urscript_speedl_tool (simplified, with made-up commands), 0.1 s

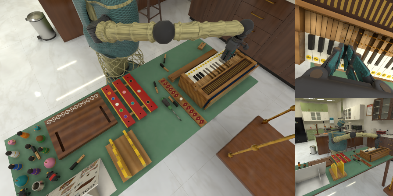R 551 752 754, 0 100 0, -81 0 -58, 12. Base. Camera 890, -1 87 49, 100 1 0

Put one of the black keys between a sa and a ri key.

speedl(in_tool([0.002, -0.001, 0.004, 0.00, 0.00, 0.00]), a=5)
rq_move(206)
set_base([0.000, 0.000, 0.00])
